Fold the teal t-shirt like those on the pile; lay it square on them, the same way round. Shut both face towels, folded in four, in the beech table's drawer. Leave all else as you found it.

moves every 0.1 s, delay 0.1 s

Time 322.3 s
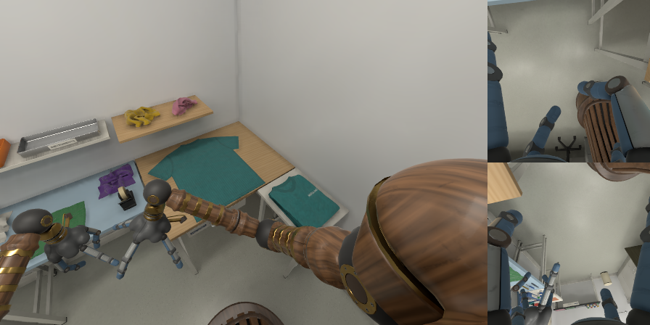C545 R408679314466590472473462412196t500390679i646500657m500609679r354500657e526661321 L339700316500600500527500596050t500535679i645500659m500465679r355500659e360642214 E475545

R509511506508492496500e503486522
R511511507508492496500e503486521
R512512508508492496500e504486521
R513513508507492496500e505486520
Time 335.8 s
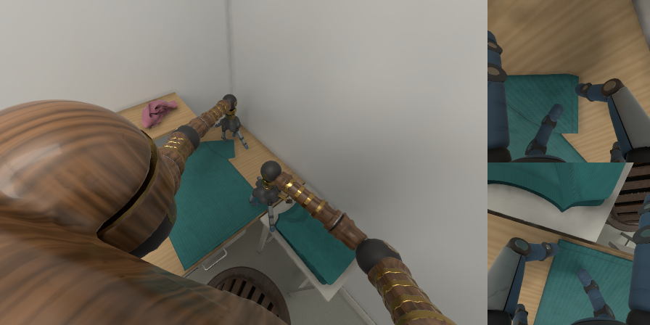C552 R527714351500600500401500484053t500463679i643500661m500536679r358500661e597644273 L478714471497600504567499574038t500529679i640500662m500472679r356500660e445620371 E535552

R496506500501503501500t500505500m500495500 L496505504i503500497
R496506499500502500500t500505500m500495500 L496504504500498500500i507500494
R497505500500502500500t500506497i502500498m500491496r498500498 L496504503
R498503500t500502500i503500497m500498500r496500497 L498501500501499500500
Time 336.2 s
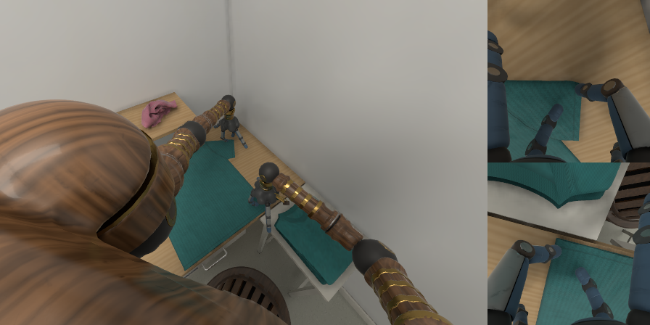C552 R525717352500600500401500488041t500470679i643500661m500531679r358500661e594645273 L476717473497600504564499577038t500529679i641500662m500472679r356500659e451617373 E535552

Rt500505498i503500498m500493497r497500497
R500499498t500509496i499500500m500487494r501500501
Rt500501500i504500496m500499500r498500498 L500498497
Rt500496502m500506503
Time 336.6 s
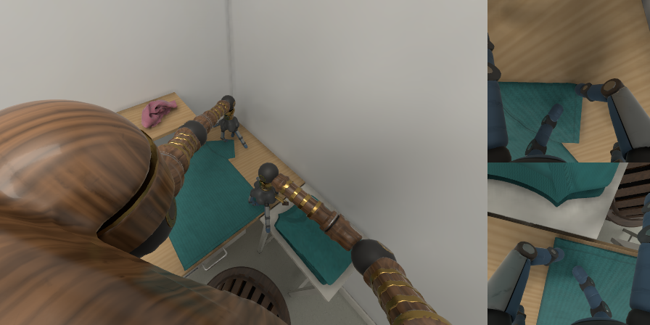C552 R525717352500600500401500489023t500478675i642500661m500520674r356500660e594645273 L476718474497600504564499577038t500529679i646500658m500472679r356500659e452617373 E535552

hold
Rr497500497
Rm500502501r496500496
L500497496
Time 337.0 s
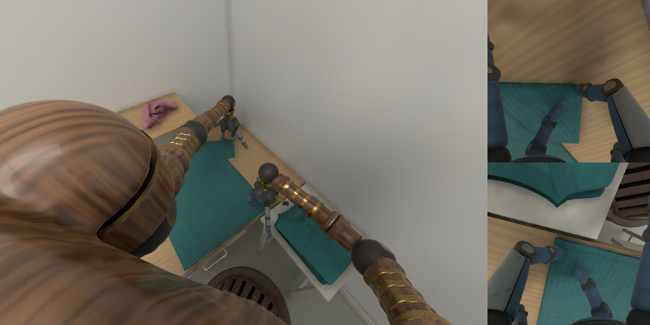C552 R525717352500600500401500489037t500472678i646500658m500528679r357500660e594645273 L476718474497600504564499577038t500529679i646500658m500472679r356500659e452617374 E535552

L501496494
hold
hold
hold
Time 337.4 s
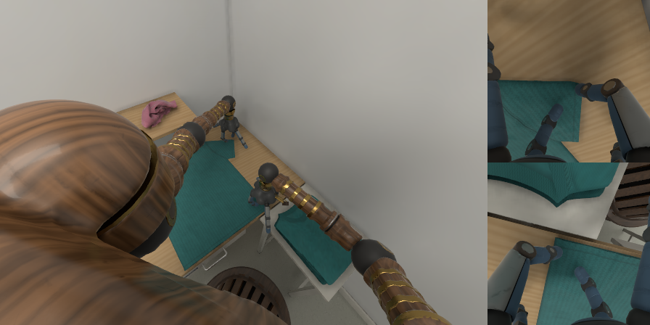C552 R525717352500600500401500489038t500471679i646500658m500529679r357500660e594645273 L476717473497600504564499577038t500529679i646500658m500472679r356500659e450618373 E535552

hold
R501503498 L501501496
R501506498 L501505494
R501508497 L502507493
R500507497500500499500 L502506494500500499500
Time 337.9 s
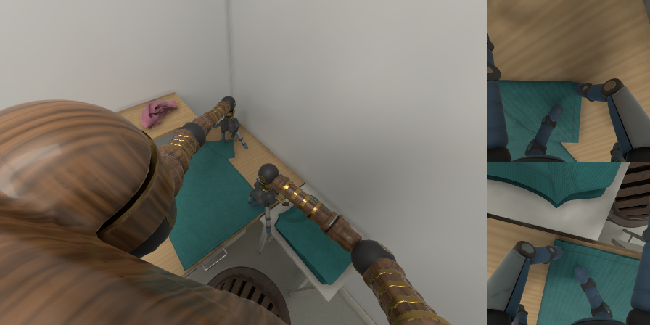C552 R525719352500600500401500489038t500471679i646500658m500529679r357500660e594646273 L477719472497600504564499577038t500529679i646500658m500472679r356500659e451618373 E535552

L501503496
R500500498 L500500497
hold
hold
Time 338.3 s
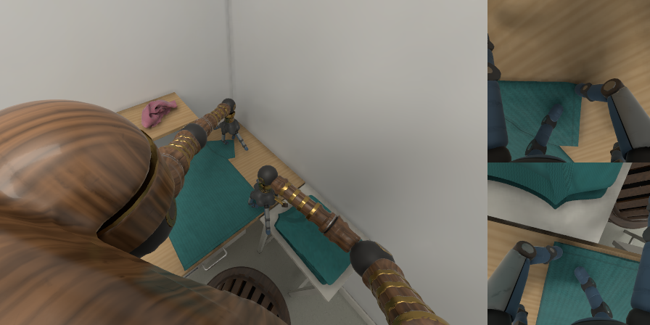C552 R525721351501600500401501489038t500471679i646500658m500529679r357500660e593646273 L477721472497600504564499577038t500529679i646500658m500472679r356500659e452619372 E535552

hold
R500500499
R500501499 L500499497
R500502499
L500499497
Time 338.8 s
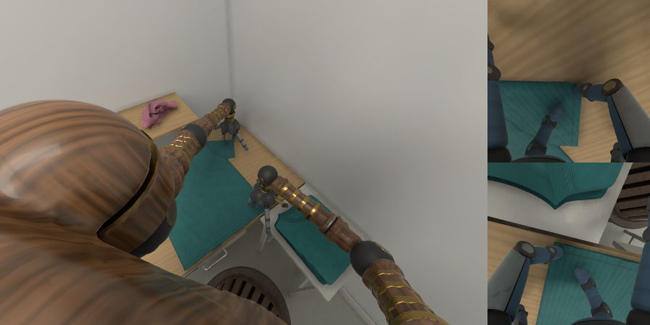C552 R525721351501600500401501489038t500471679i646500658m500529679r357500660e593646273 L477721472497600504564499577038t500529679i646500658m500472679r356500659e452619372 E535552

R501501499 L500499497
R501502499
R500502498 L500499497
R500501498
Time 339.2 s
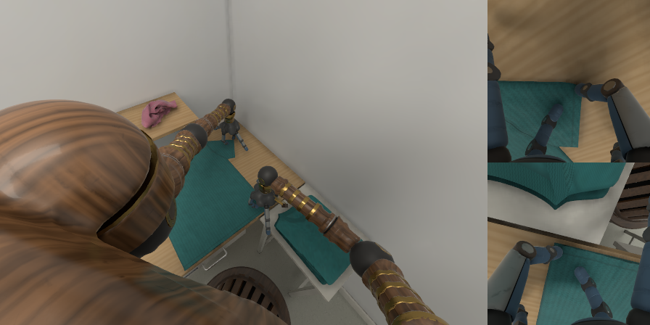C552 R525722352501600500401501489038t500471679i646500658m500529679r357500660e593646272 L477722472497600504564499577038t500529679i646500658m500472679r356500659e452619372 E535552

R500501499 L500499497
R500501499
R500501498
hold
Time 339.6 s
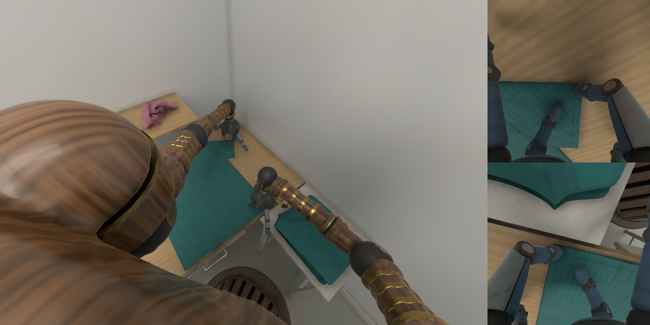C552 R525723351501600500401501489038t500471679i646500658m500529679r357500660e592647272 L477722472497600504564499577038t500529679i646500658m500472679r356500659e452619372 E535552

hold
hold
L500499497
R501501499 L500500498
hold
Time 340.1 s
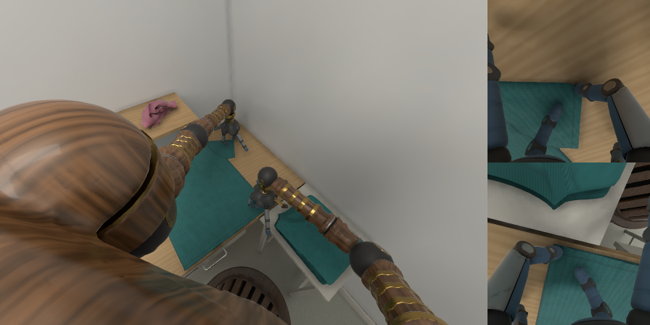C552 R525723351500600500401500489037t500471679i646500658m500528679r357500660e593647272 L477723472497600504564499577038t500529679i646500658m500472679r356500659e453619372 E535552

L500498497
Rt500499501 L499499496
R500502498 L499500497
Rm500501501 L500500497
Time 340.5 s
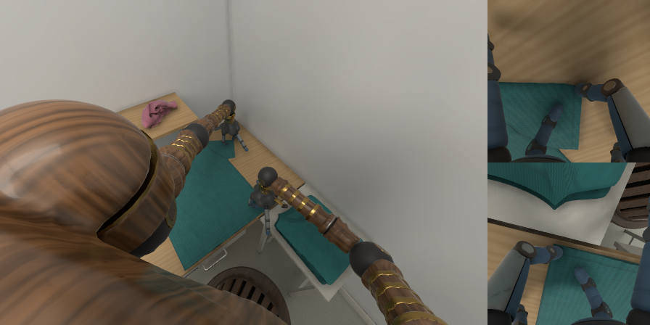C552 R525724352500600500401500489037t500472679i646500658m500528679r357500660e593647272 L477723472497600504564499577038t500529679i646500658m500472679r356500659e454619373 E535552

R501501499 L500500497
hold
Lm500498501
L501500497
Lm501498501
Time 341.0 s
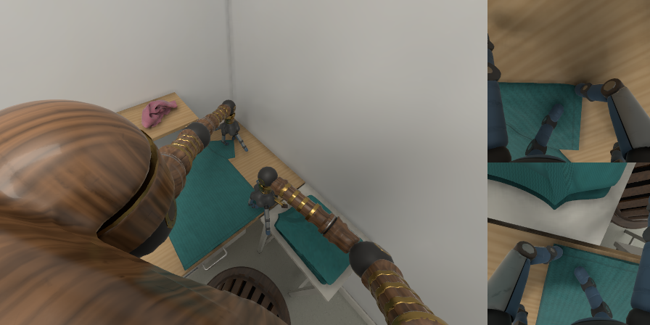C552 R525723352500600500401500489037t500472679i646500658m500528679r357500660e592647273 L477724472497600504564499577037t500529679i646500658m500472678r356500659e455618373 E535552

Rm500502501 L500501497
R500502499 Lm500497501
L500500497
Rt500501500m500500501r497500497 Lt500498500m500499501
Rt500503499i499500501m500496499r498500498 Lt500496498i499500500m500504499r499500499
R499501498t500508496i495500505m500489495r501500500 L500501496t500491496i496500503m500512495r502500501
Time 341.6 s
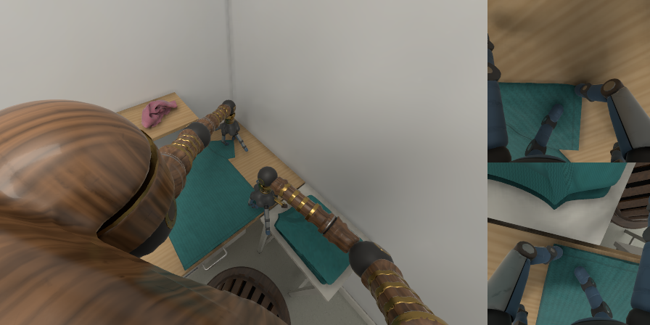C552 R525724352500600500401500489036t500472679i646500658m500528679r357500661e592647273 L477724472497600504564499577036t500528679i646500658m500472678r356500659e455618373 E535552

Rt500514493i493500506m500480490r503500502 L499501496t500484491i494500505m500523488r505500504
R498501498t500519489i492500506m500472483r505500504 L499500495t500479488i494500505m500530481r507500506
Rt500519488i492500506m500473481r505500504 L499498495t500482489i495500504m500526482r506500505
R498500498t500513493i492500506m500483489r505500503 L498498495i495500504m500516490r505500504
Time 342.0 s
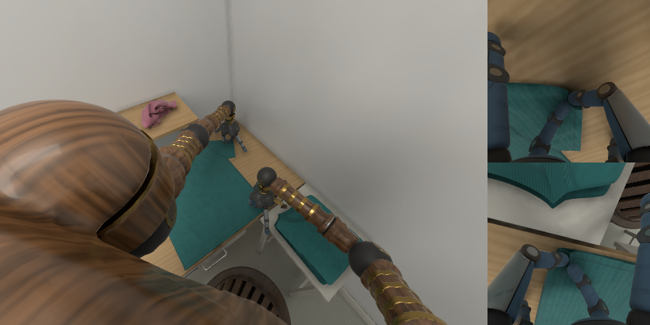C552 R524724351501600500401501489000t500489670i638500664m500506667r366500667e592647272 L477725471497600504564499577000t500512670i636500666m500493668r364500666e454619372 E535552

R498500498t500509495i492500505m500488493r505500503 L498499496t500489494i496500503r505500503
R498501498t500510495i492500505 L499500496i496500503m500516490r504500502
R499502499t500512493i492500505m500485490r506500504 L500501496t500484492m500518490r502500501
R499502499t500514493i492500505m500484491r507500504 L499501496t500484493i498500501m500516492r506500504
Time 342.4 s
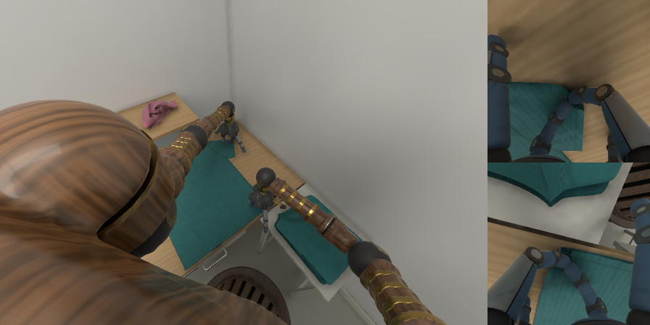C552 R523725351501600500401501489000t500490672i629500670m500503667r371500671e591647273 L476725471497600504564499577000t500513673i631500670m500495668r370500670e452620372 E535552

R498501499t500514494i491500505m500485493r506500503 L499501495t500484494m500515493r508500505
R498502499t500512496i492500504m500488496r502500501 L498502495t500486494m500514494r507500504
R498502498t500511496m500489496r503500501 L498503494t500487494i497500502m500513494r503500502
R497503498t500510496i495500502m500490496r504500502 L498504494t500486493i495500503m500514493r503500501
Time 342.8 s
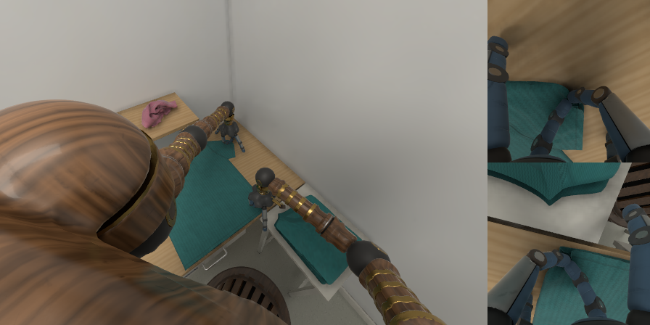C552 R523725352501600500401501489000t500491675i619500676m500504671r377500674e591647274 L476725471498600504564498577000t500511676i629500671m500494672r375500673e451621372 E535552

Rt500510496m500491497r504500502 L498504494m500515491r503500501
R497503498t500510495i498500501m500490495r503500501 L498503494t500484491i498500501m500518489r501500500
Rt500518489i502500499m500479485r501500500 L497503494t500478484i499500500m500527479r504500502
R501500499500500500500t500497502i530500481m500505505r473500481 L500499498500500500500t500477484i499500500m500528478r505500502
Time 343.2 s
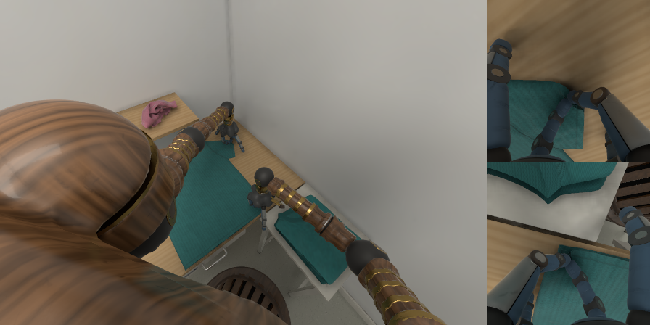C552 R522724352501600500401501489000t500491677i616500677m500505674r382500676e590647274 L475724470498600505564498577000t500511677i624500674m500493674r377500674e449622371 E535552

Rt500496502m500504505r472500481 L501499499i498500501
R501500499i524500483m500503505 Lt500477484i496500502r505500502
Rm500499502 Li495500502r505500502
Rm500497503 Li497500501
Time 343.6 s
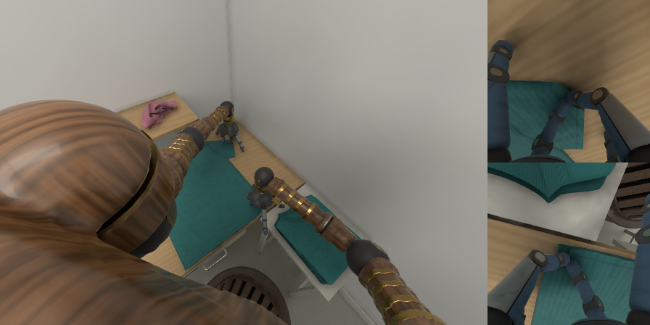C552 R522724351501600500401501489000t500489678i644500659m500506678r356500659e591647274 L476724470499600504564498577000t500510677i622500675m500493674r381500675e449622371 E535552

Rm500496502 Li497500501m500529477
Rt500503499m500493499 Lt500477483i497500501
Rt500515492i501500499m500483486r504500504
Rt500525484i497500502m500470473r507500506
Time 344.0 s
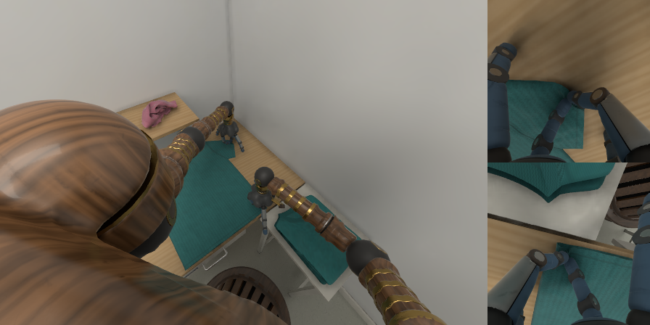C552 R522723352501600500401501489000t500486679i642500661m500501679r354500657e591647274 L476724470499600504564498577000t500510677i617500676m500493674r382500676e450622371 E535552

Rt500528480i494500505m500464467r508500506
Ri493500505m500464469r508500506
Rt500525482i495500504r508500506
Ri496500503r508500505
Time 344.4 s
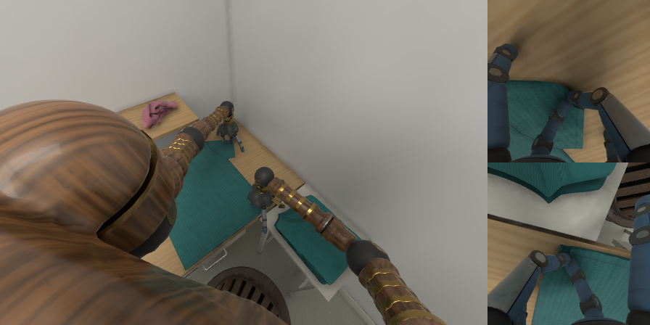C552 R522724351501600500401501489000t500490678i634500668m500502678r363500665e591647273 L476724470499600504564498577000t500510677i616500677m500493674r382500676e449622371 E535552

Ri494500504r508500505
Ri497500502r508500505
Rr508500505
Ri498500501r508500505
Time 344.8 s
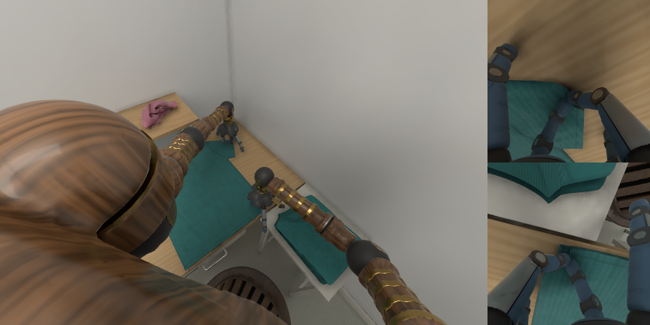C552 R522724351501600500401501489000t500490678i629500671m500502678r373500671e591647273 L476724470499600504564498577000t500510677i616500677m500493674r382500676e449622371 E535552

Rr509500504
Rr508500504
Ri497500502
R500499498i497500502 L499496497502500501500
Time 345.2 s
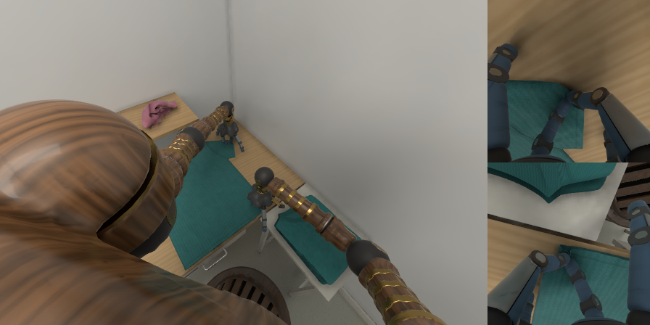C552 R522724351501600500401501489000t500490678i627500672m500502678r383500676e591647273 L476724470499600504564498577000t500510677i616500677m500493674r382500676e449622371 E535552

R500496498 L497493496504500501500
R499493498i499500500 L496491495505499502500
R499491498i501500499 L496489494505499502500
R499491498i500500499 L497488494505499501500
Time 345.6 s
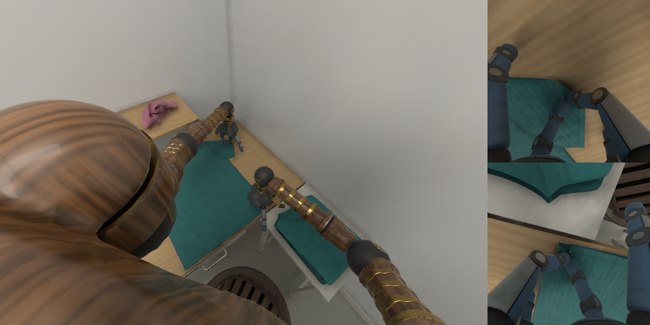C552 R522722351501600500401501489000t500490678i623500674m500502678r384500677e591646273 L474721469497599510563495577000t500510677i616500677m500493674r384500677e443626367 E535552

R500492498t500525482i498500501 L496489495504499501500
R499492497i496500502 L497491495504500501500
R499493498i495500502 L498492496504500501500
L498494497
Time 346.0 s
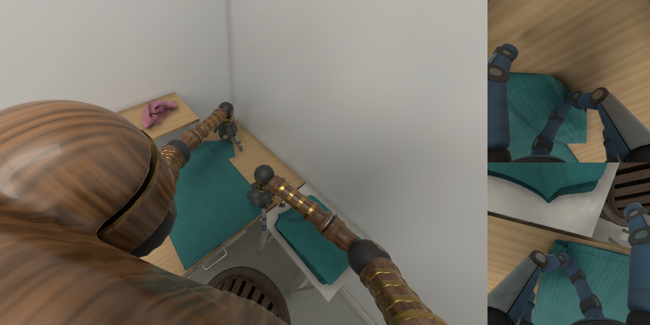C552 R521718351501600500401501489000t500490678i622500675m500502678r384500677e591646274 L473718468495599516563490577000t500510677i616500677m500493674r385500677e435630362 E535552

R500498499i497500501m500465468
Ri497500501
Rt500520486i491500504m500471475r506500502
Rt500514490m500479483r509500504
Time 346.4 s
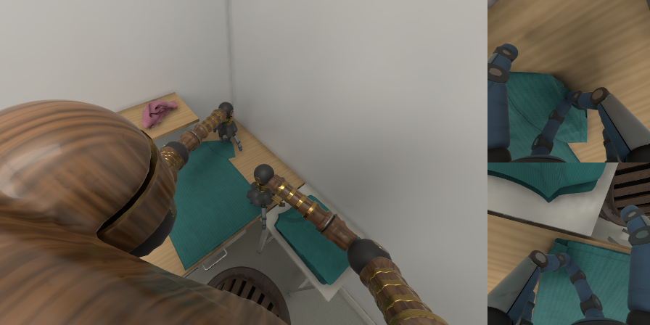C552 R521718351501600500401501489000t500490677i617500676m501503677r384500677e591646274 L473717468495598517563490577000t500510677i616500677m500493674r385500677e433631361 E535552

Rt500507495i491500504m500488491r509500503
Rt500500499i491500503m500497497r509500503 L500498499
Rt500498500i501500499m500501499r498500499 L500499500
Rt500498500i512500495r487500495
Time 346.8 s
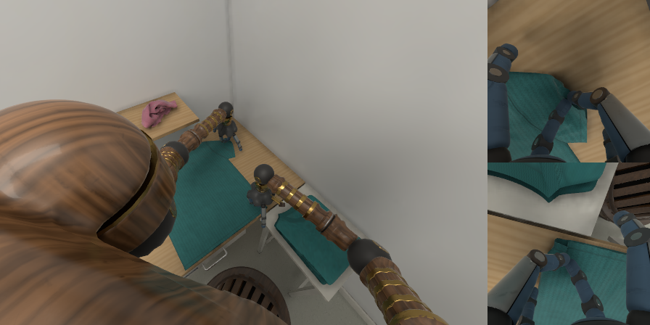C552 R521718351501600500401501489000t500489677i606500681m501504677r395500681e591646274 L472717468495598517563490577000t500510677i616500677m500493674r385500677e433631361 E535552

Ri519500492r481500492
Rt500495501i536500478m500505502r464500478
Rt500499501m500504502
Rt500500501m500502502r479500485
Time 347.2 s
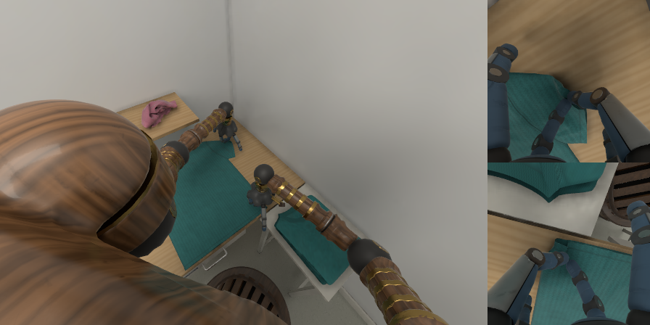C552 R521718351501600500401501489003t500485678i633500668m500507678r368500668e591646274 L472717468495598517563490577000t500510677i616500677m500493674r385500677e434631361 E535552

Rt500501501
Rt500502500
Rt500501501m500505500
R502499499500498500500t500501500
R504499499500497500500t500497500m500507500
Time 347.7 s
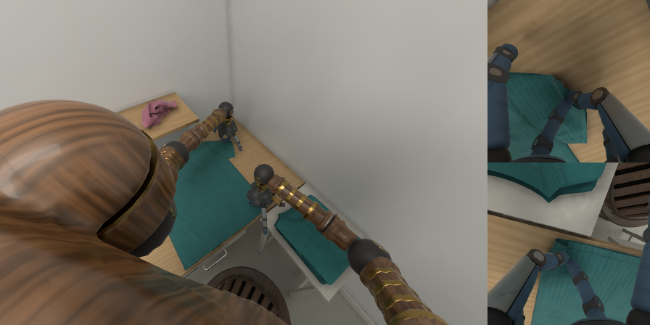C552 R521718351501600500401501489002t500487679i646500658m501509679r354500658e591646274 L472717468495598517563490577000t500510677i616500677m500493674r385500677e434631361 E535552

R504500499500497500500
R503500500500497501500t500496500m500505500
R503499500500497501500t500497500m499504500
R504499500501496500500t500496500m499505500
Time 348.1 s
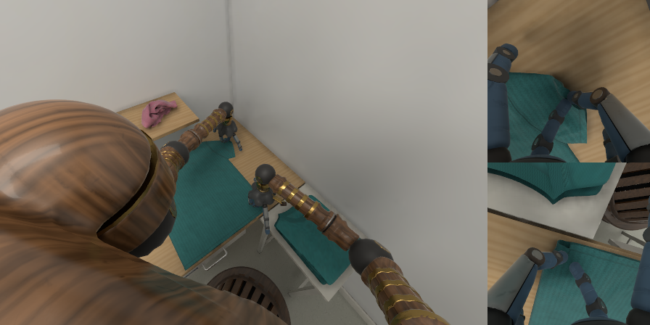C552 R522718351501600500401501484012t500484679i646500657m501515679r354500657e592645274 L472717468495598517563490577000t500510677i616500677m500493674r385500677e434631361 E535552

R504500499501496500500t500495500m500506500
R503500499500496500500
R503500499500496500500t500493500m500507500
R502500500500496500500t500496500m500504500
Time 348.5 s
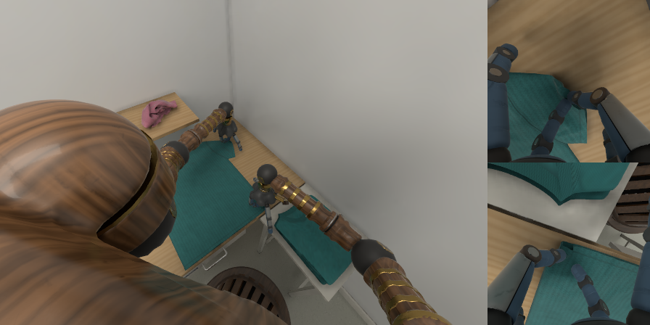C552 R524718351500600500402500478023t500479679i646500657m500521678r354500657e594645274 L472717468495598517563490577000t500510677i616500677m500493674r385500677e434631361 E535552

R502500499500496500500t500492500m500508500
R501501499500496500500t500496500m500504500
R500501499t500494500m500507500
R500502498
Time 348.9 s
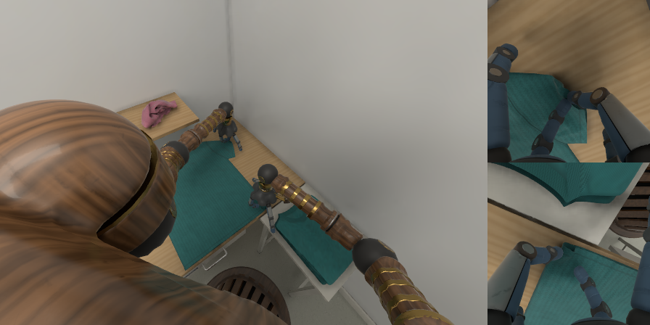C552 R525719352500600500404500472037t500471679i646500657m500528678r354500657e595644274 L472717468495598517563490577000t500510677i616500677m500493674r385500677e434631361 E535552

R500504498t500496500m500505500
R500505499t500496500m500504500
R500504499
R500503498
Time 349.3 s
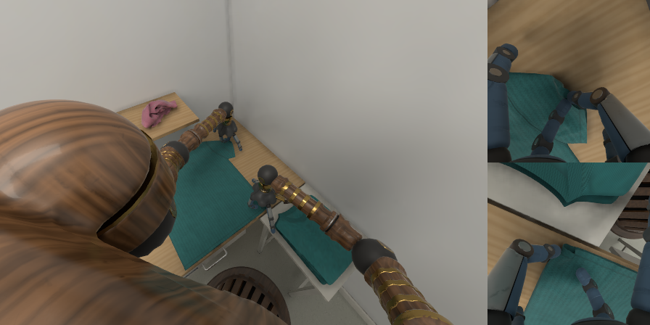C552 R524721352500600500404500472047t500467678i646500657m500533678r354500657e594645274 L472717468495598517563490577000t500510677i616500677m500493674r385500677e434631361 E535552

hold
R501500499
hold
hold
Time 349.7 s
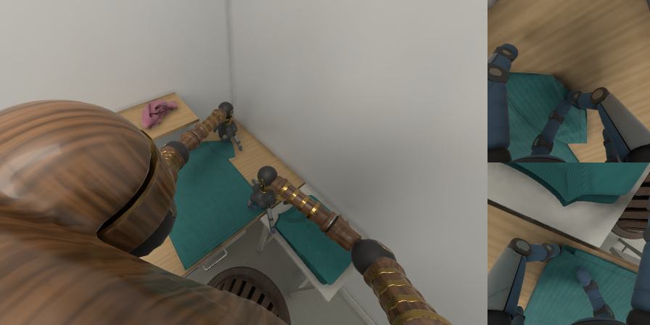C552 R524722351500600500404500472050t500465678i646500657m500535678r354500657e594645274 L472717468495598517563490577000t500510677i616500677m500493674r385500677e434631361 E535552

hold
R500501499
R500502499
R500502498
R500502498
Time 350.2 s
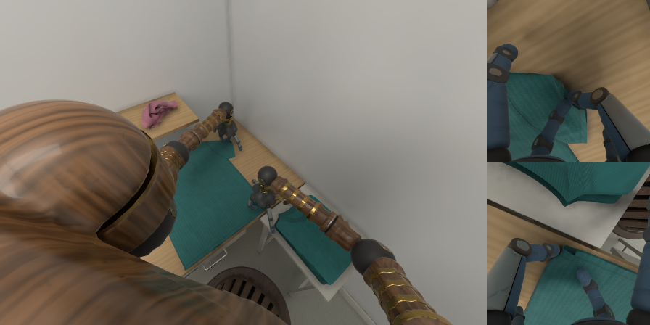C552 R524722352500600500404500472050t500465678i646500657m500535678r354500657e594645274 L472717468495598517563490577000t500510677i616500677m500493674r385500677e434631361 E535552

R501502499
R500502499
R500501499
Rm500500501
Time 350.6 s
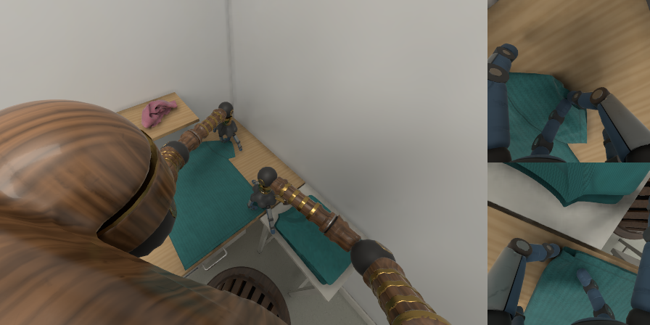C552 R525724352500600500404500472050t500465678i646500657m500534678r354500657e593645273 L472717468495598517563490577000t500510677i616500677m500493674r385500677e434631361 E535552

R501501499m500501501
R501502499
Rm499501501
Rm499502502
R501503499
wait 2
Rm499503502
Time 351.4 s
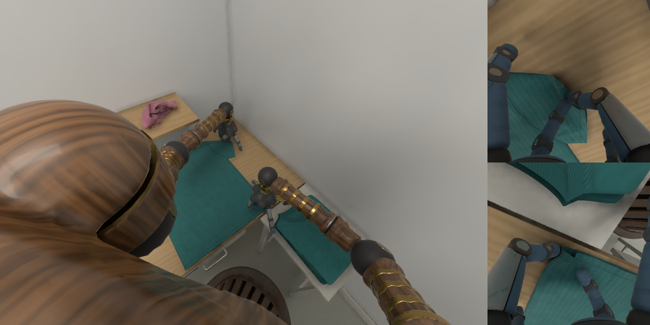C552 R524724352499600500404499472049t500465678i646500657m500533678r354500657e593646273 L472717468495598517563490577000t500510677i616500677m500493674r385500677e434631362 E535552

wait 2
Rm499501501
R500502498t500505498i497500502m499493498r503500502
Rt500511496i494500505m499485494r508500506
Rt500515493i492500506m500479490r508500506
R501502499t500509496i492500506m500486494r508500506
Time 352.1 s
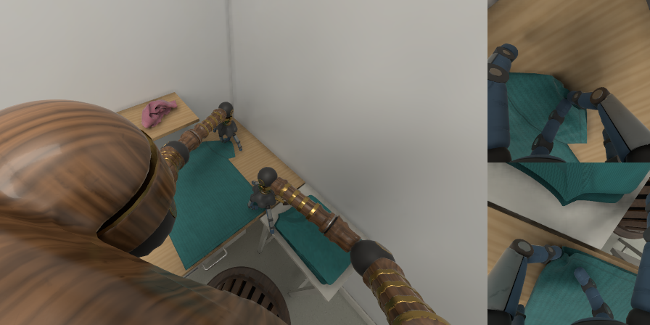C552 R524724352500600500404500472033t500472676i642500660m500525675r359500661e593646273 L473717468495598517563490577000t500510677i616500677m500493674r385500677e434631361 E535552

Rt500503500i492500506m500496499r508500506
R500500498t500489506i508500494m500517508r494500496
R500501498
R500499499t500489505i509500493r490500492
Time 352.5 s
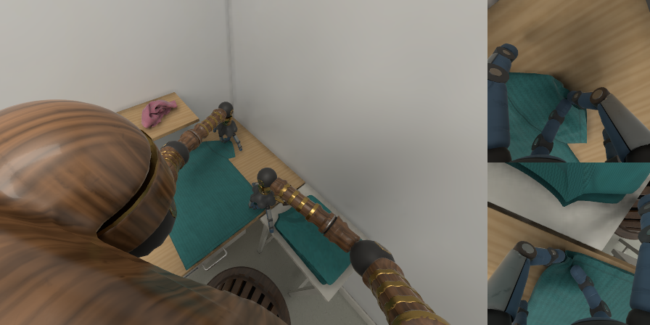C552 R524725352500600500404500472026t500476675i640500663m500521674r362500664e593646273 L472717468495598517563490577000t500510677i616500677m500493674r385500677e434631361 E535552

R501500499t500490504m500512505
Rt500492503i501500499m500511505r497500497
Rt500492503m500510505
Rt500493503m500511505
